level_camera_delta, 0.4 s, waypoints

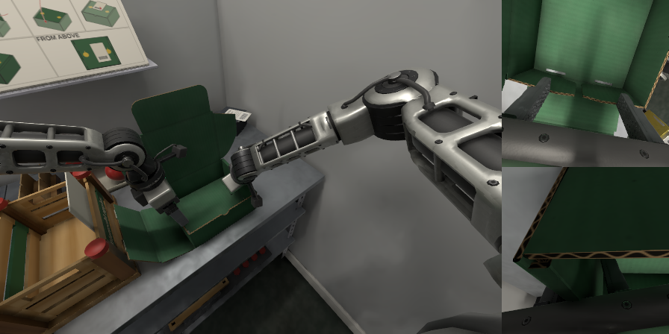R -38 476 413, -13 86 49, -77 22 -59, 37. L -195 414 274, 12 99 8, 62 -1 -78, 89. Base. Head -11 45. Camera 506, 0 70 71, 100 0 0

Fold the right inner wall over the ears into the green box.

R500505501493501511499 L498509501498501500501 B500500500
